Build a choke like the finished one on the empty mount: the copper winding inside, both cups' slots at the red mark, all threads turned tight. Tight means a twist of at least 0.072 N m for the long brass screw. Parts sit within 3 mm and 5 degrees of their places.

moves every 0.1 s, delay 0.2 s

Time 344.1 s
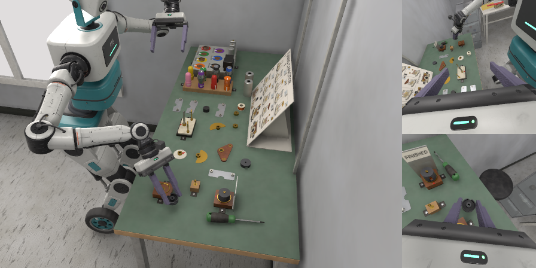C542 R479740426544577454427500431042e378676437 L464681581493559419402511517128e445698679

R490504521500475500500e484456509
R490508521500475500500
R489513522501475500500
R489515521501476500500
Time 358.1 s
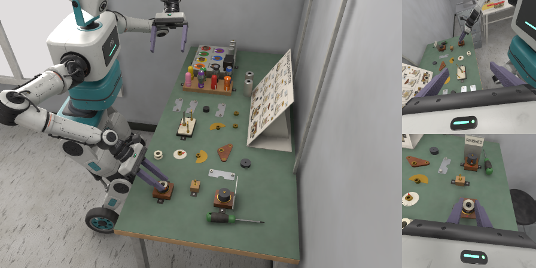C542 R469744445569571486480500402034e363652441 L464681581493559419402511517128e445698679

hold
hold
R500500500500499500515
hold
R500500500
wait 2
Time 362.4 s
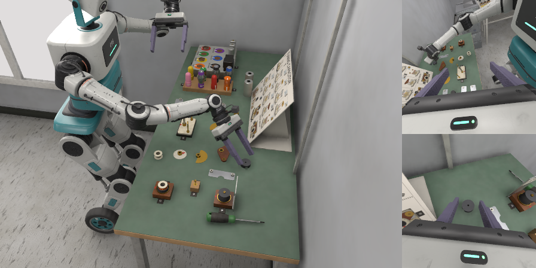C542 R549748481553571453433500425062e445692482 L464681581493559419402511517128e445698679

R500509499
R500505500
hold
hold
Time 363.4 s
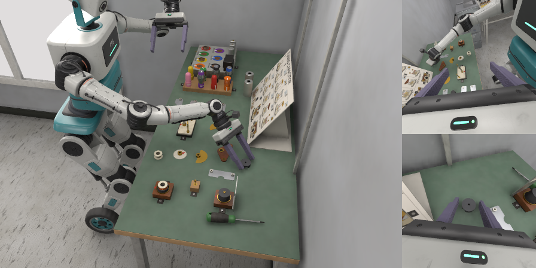C542 R550753480553570453434500425062e446693484 L464681581493559419402511517128e445698679

hold
R500500500500500500493
R500500500500500500504
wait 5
R500494500
R498486499500499500500
R491476496500495500500
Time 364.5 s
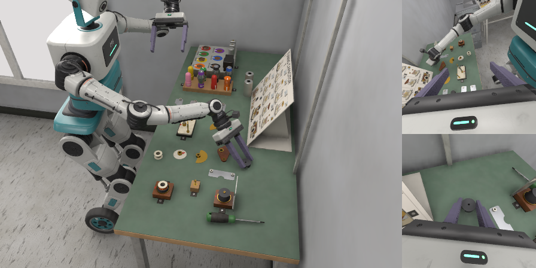C542 R550753480553571453434500425042e446693484 L464681581493559419402511517128e445698679

R482469492500491500500
R472465486501487501500
R464464483501483501500
R458471481500480500500
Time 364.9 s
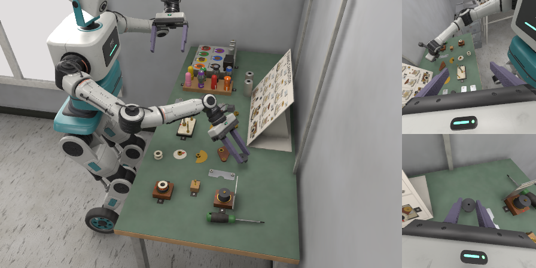C542 R544742478558570458441500419042e441689473 L464681581493559419402511517128e445698679

R453480480500478500500
R450490479500477501500
R449496479500476501500
R448500479501475501500
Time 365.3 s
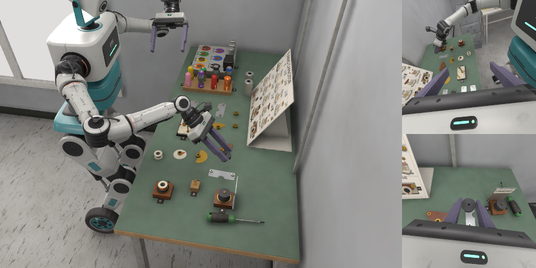C542 R525730469568570477468500405042e419683449 L464681581493559419402511517128e445698679

R447502480501475501500
R451502481500478500500
R455503482500480500500
R457506483501480501500
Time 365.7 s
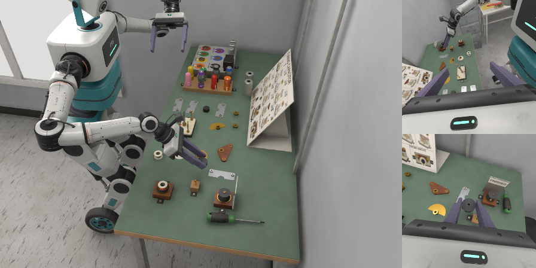C542 R503730460571571503504500400042e387676438 L464681581493559419402511517128e445698679

R458508482501481500500
R459511482500482500500e470495503
R460513484500482500500e477499504
R464513487500483499500
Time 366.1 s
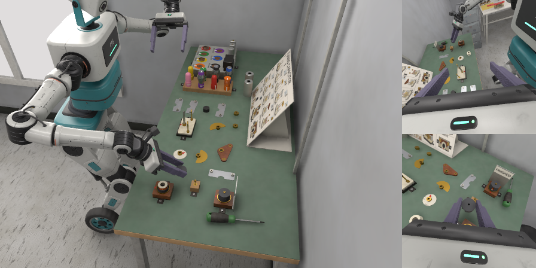C542 R484733452567571523532500405042e367669438 L464681581493559419402511517128e445698679

R473511490500487500500
R484507494500492500500
R493504498
R498502500499499500500
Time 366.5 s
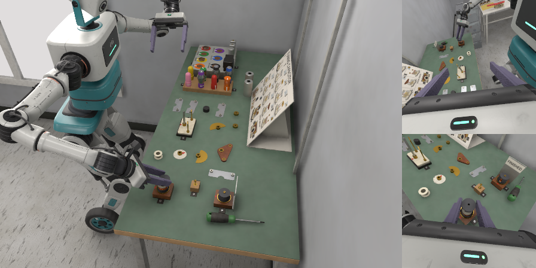C542 R470738447561570537552500414042e360669439 L464681581493559419402511517128e445698679

hold
R500500500
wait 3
R500503499
R499506499501500501500
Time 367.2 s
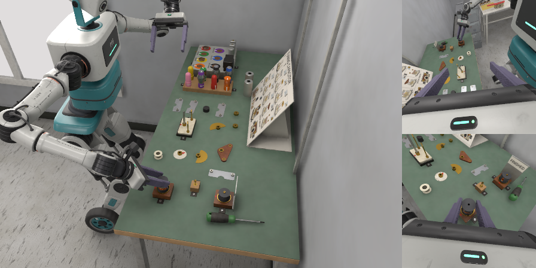C542 R469739446560571538553500415042e359669439 L464681581493559419402511517128e445698679

R500508500
R500507500
R500506500
R500506500
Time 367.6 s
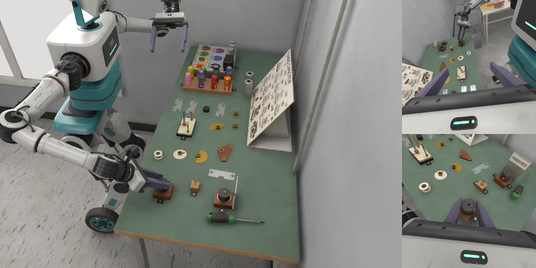C542 R469742446559571538553501415042e360669439 L464681581493559419402511517128e445698679

R500504500
hold
hold
hold
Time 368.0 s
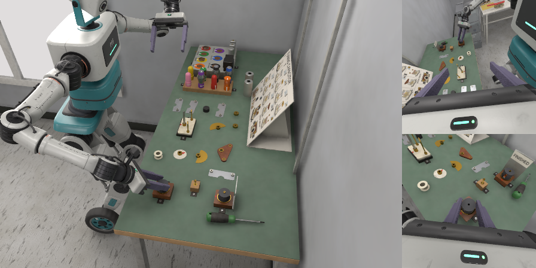C542 R469744446559571538553501415042e361669439 L464681581493559419402511517128e445698679

hold
R500500500500501500515
hold
hold
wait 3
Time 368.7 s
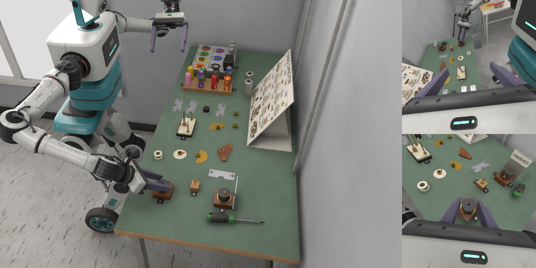C542 R469744446560571538553501415057e361669439 L464681581493559419402511517128e445698679

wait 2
R500494500
R502487500499499501469
R510484502495497506500
R519485505490495512500
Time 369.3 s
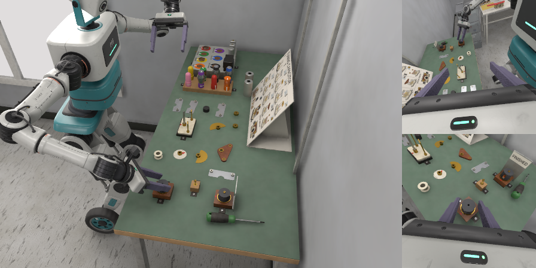C542 R469742446560571538553501415057e360669439 L464681581493559419402511517128e445698679

R527490505487493516500
R531495503485492518500
R533499503483492519500
R533503503483493520500
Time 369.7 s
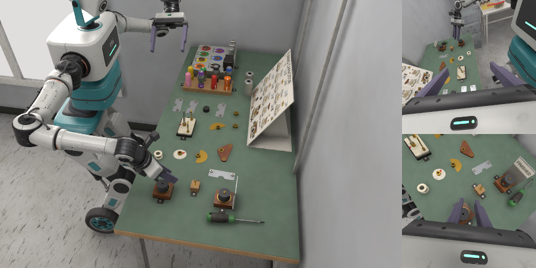C542 R478736448542586530560499420026e372671437 L464681581493559419402511517128e445698679

R532507503483493519500
R530509503484492518500
R522507503488494514500
R514504502492496509500
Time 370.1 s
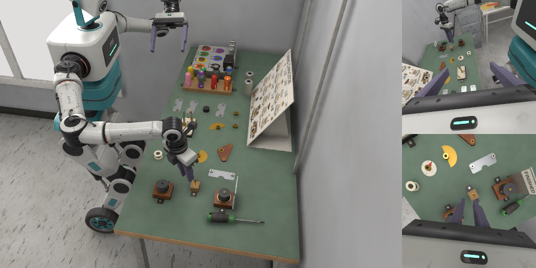C542 R492738449512599510569499428026e405676442 L464681581493559419402511517128e445698679

R506502499495498504500
hold
hold
hold
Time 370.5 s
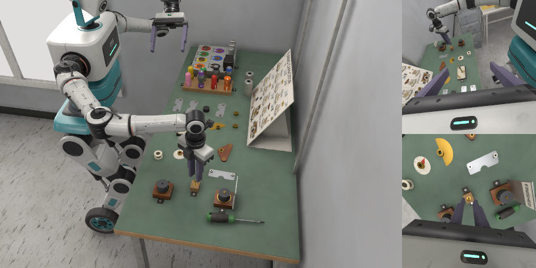C542 R497740450499600500573500431026e423675451 L464681581493559419402511517128e445698679

hold
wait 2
R500506501
R500511502
R500512501
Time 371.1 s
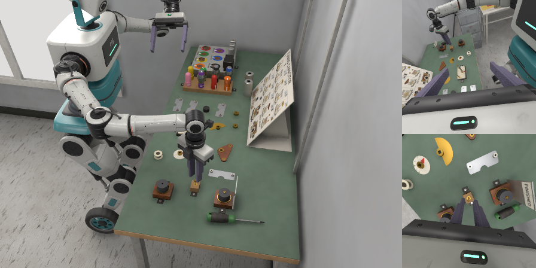C542 R497740450500600500573500432026e422675451 L464681581493559419402511517128e445698679

R500509500
R500505500
hold
hold
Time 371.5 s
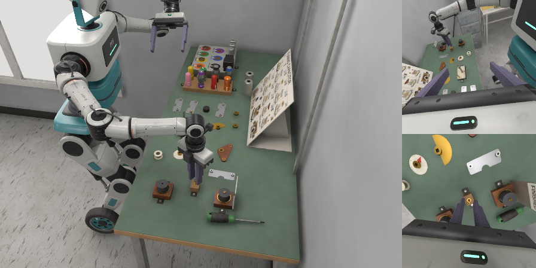C542 R497744450500600500573500432026e422677451 L464681581493559419402511517128e445698679

R500500500500500500474
hold
hold
hold
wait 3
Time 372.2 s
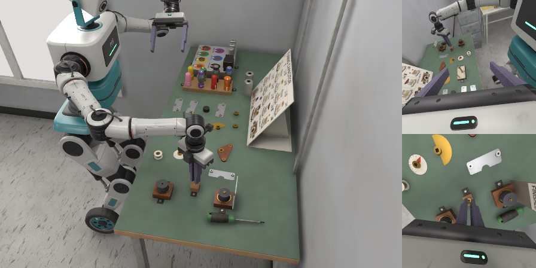C542 R497745450500600500573500432008e422677451 L464681581493559419402511517128e445698679

hold
R500494500
R500488500
R500484500
R499481500500499500500
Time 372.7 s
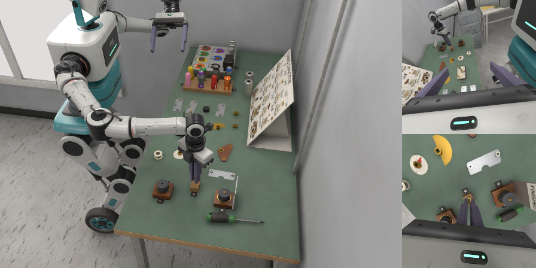C542 R497743450500600500573500432008e422677451 L464681581493559419402511517128e445698679

R498475500500494500500
R494473499500487500500e496487496
R486482497501473500500e487491490
R478494496501459500500e479498487
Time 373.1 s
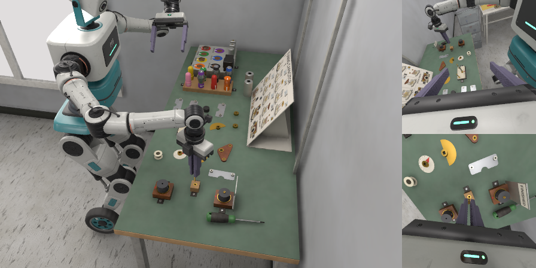C542 R497733450500600500577500437008e422674451 L464681581493559419402511517128e445698679

R474500496500452501500e476500486
R474500496500450501500
R474500496500449501500
R474501495500449500500
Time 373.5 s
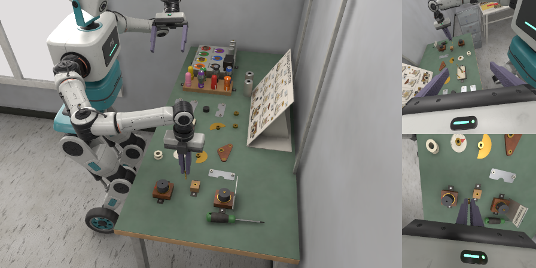C542 R487730449500600500600500494008e414671446 L464681581493559419402511517128e445698679

R474502495501450501500
R475502496501451501500
R477502497500453500500
R479502497500457500500
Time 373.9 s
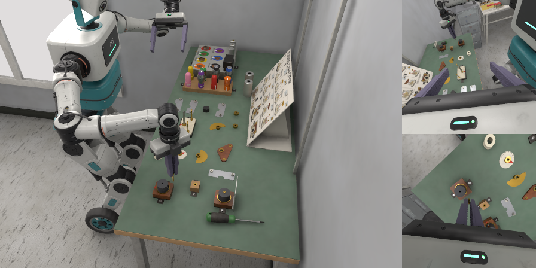C542 R476731447500600500576500565008e403672441 L464681581493559419402511517128e445698679

R484502497500469501500
R491501498500481501500
R496500499500491500500
hold
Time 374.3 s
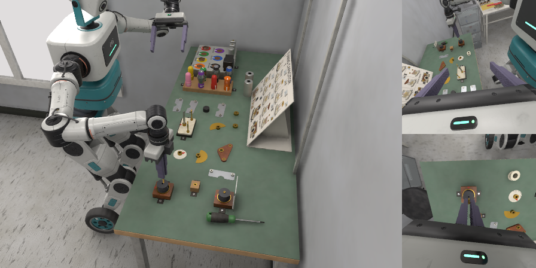C542 R468732445500600500531500595008e394672439 L464681581493559419402511517128e445698679

hold
R500500500500500500500
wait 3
R500502500500500501500
R501503501500500502500
R501505501
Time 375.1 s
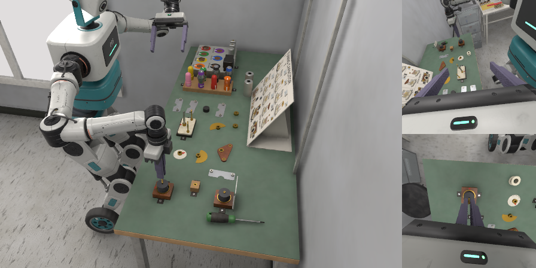C542 R467732445500600500526500597008e393672438 L464681581493559419402511517128e445698679

R500505500
R499505500
R500505500
hold
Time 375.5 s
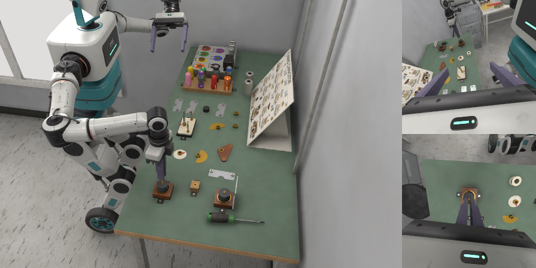C542 R467733445498600500526501597008e394672439 L464681581493559419402511517128e445698679

hold
hold
R500504500
R500509500
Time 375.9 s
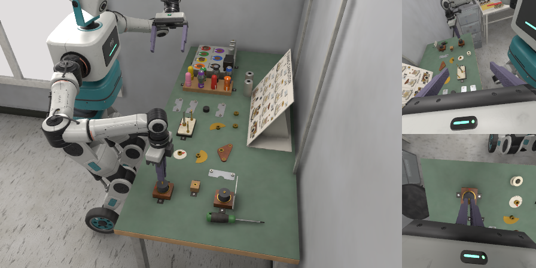C542 R467735445498600500526500597008e394673439 L464681581493559419402511517128e445698679

R500512500
R500511500
R500510500
R500508500
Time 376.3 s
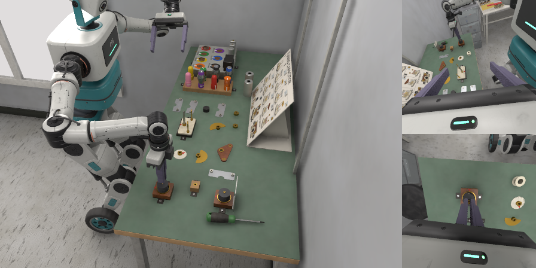C542 R467739445498600500526501597008e394673439 L464681581493559419402511517128e445698679

R500506500500500499500
R500505500500500498500
R500503500500500499500
hold
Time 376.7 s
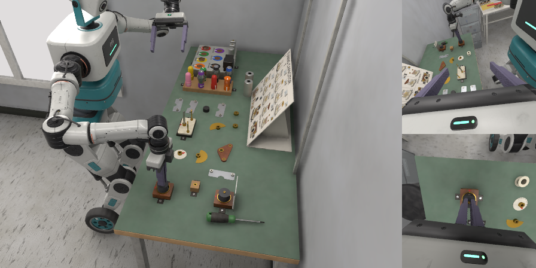C542 R467742445500600500526500597008e393674438 L464681581493559419402511517128e445698679

hold
hold
hold
R500501500500524500500
R500501500500548500500
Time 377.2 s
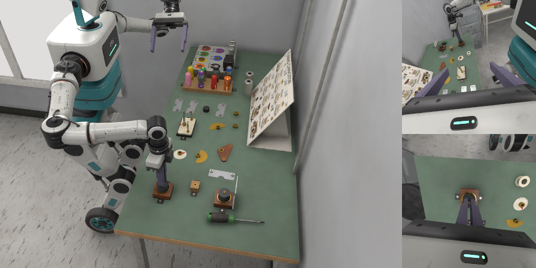C542 R467742445500600500526500597008e393674438 L464681581493559419402511517128e445698679

R500501500500556500500
R500501501500557500500e500498499
R500501501500558500500
R500501501500558500500
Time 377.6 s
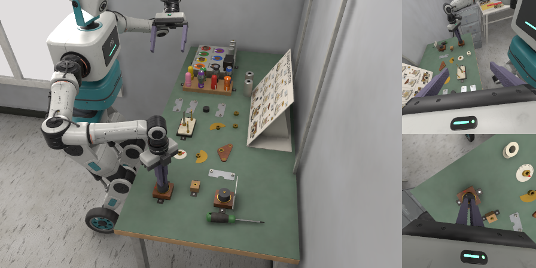C542 R467742445500600500580500560008e393674438 L464681581493559419402511517128e445698679

R500501501500557500500
R500501501500557500500
R501501501500557500500
R501501501500557500500
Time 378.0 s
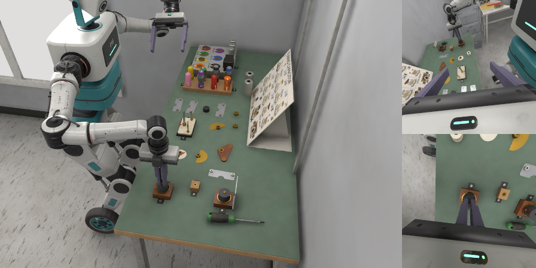C542 R467742445500600500597500477008e393674438 L464681581493559419402511517128e445698679

R501501501500557500500e500497499
R501501500500557499500
R501501500500557499500
R501501500500557500500
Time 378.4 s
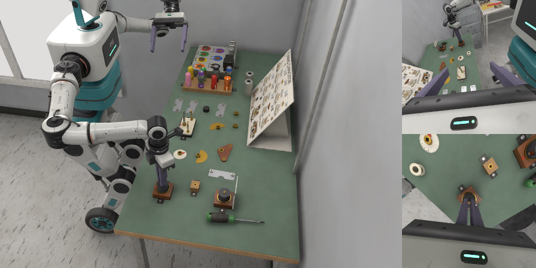C542 R467742445499600500545500411008e393674438 L464681581493559419402511517128e445698679

R501501500500557500500
R501501500500557500500
R501501500500557499500
R501501500499557500500
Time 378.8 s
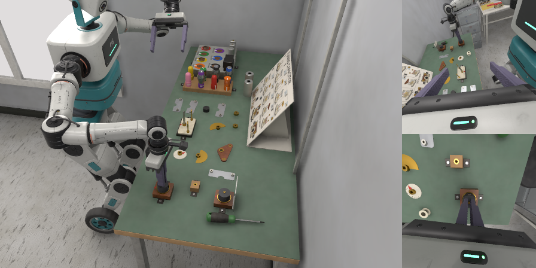C542 R467742445500600500461500408008e393674438 L464681581493559419402511517128e445698679

R501501500499557500500
R501501500500557500500e500497499
R501501500500557500500
R501501500500557500500
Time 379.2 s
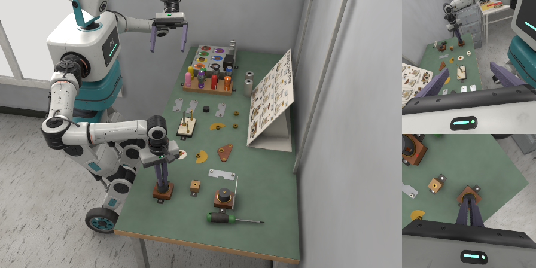C542 R467742445500600500405500470008e393674438 L464681581493559419402511517128e445698679

R501501500500557500500
R500501500500557500500
R500501500499557500500
R500501500499553500500
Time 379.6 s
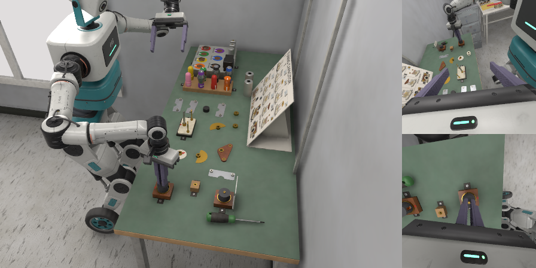C542 R467742445500600500415500553008e393674438 L464681581493559419402511517128e445698679

R500501500500533500500
R500501500500512500500
hold
hold
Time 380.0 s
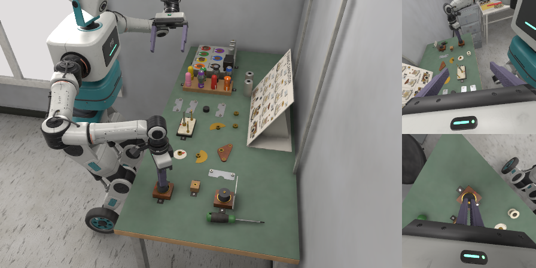C542 R467742445500600500462500592008e393674438 L464681581493559419402511517128e445698679

R500501500500499500510
R500501500500499500508
hold
hold
R500500500500496500500
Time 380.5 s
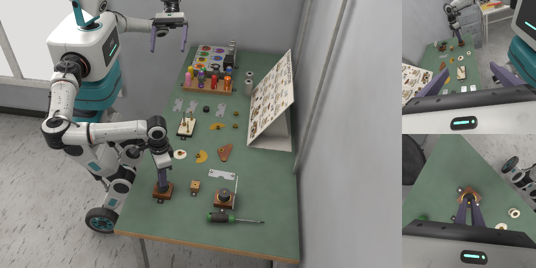C542 R467742445500600499462500593018e393674438 L464681581493559419402511517128e445698679

R500500500500477500500
R501500500501456500500
R500499500501447500500
R500499500500446500500e499497499
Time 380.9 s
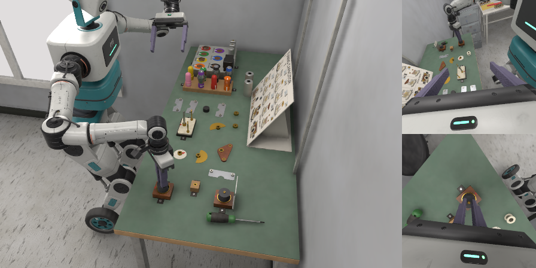C542 R467743445500600500441500581016e393674438 L464681581493559419402511517128e445698679

R500500500500445500500
R500500500500445500500
R500500500500445500500
R500500500500445499500
